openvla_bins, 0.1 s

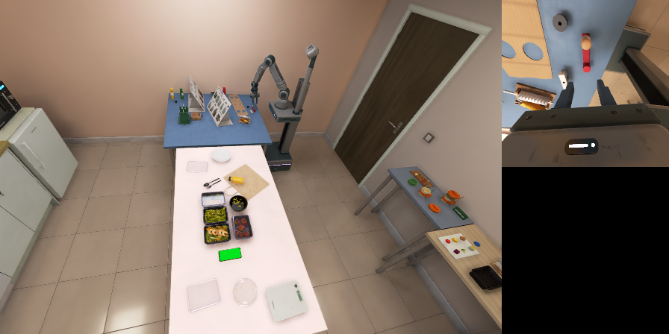R 50 -797 2607, 2 86 51, 87 -27 42, 44. Base. Camera 1430, 13 -68 -72

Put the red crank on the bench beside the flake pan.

127 133 132 128 129 128 102 128 128 128
